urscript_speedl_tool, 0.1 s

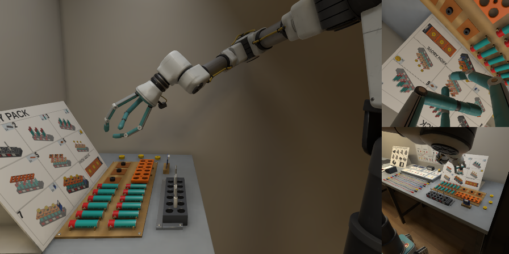R -246 162 653, -68 73 -11, 29 12 -95, 46, tips 0 53 154, 15 9 200, -15 9 200. Base. Camera 351, 1 21 98, 100 -5 0

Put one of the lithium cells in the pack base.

speedl(in_tool([0.070, -0.081, 0.095, 0.10, 0.69, -0.74]), a=5)
rq_move(188)
set_thumb([0.000, 0.000, 0.000])
set_index([0.000, 0.000, 0.000])
set_middle([0.000, 0.000, 0.000])
set_base([0.000, 0.000, 0.00])
